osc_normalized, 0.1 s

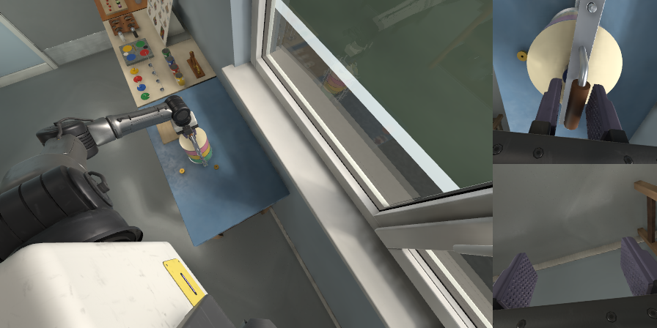R -288 -111 166, 0 0 -100, 42 91 0, 94. L 328 546 226, 1 3 -100, 95 -31 0, 30. Base. Head 46 69. Camera 199 40 1002, 25 26 -93, 72 -69 0

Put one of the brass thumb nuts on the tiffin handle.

[0.000, 0.000, 0.000, 0.000, 0.000, 0.000, -1.00, -0.004, -0.004, 0.119, 0.000, 0.000, 0.000, 0.36, 0.000, 0.000, 0.000, 0.000, 0.000]
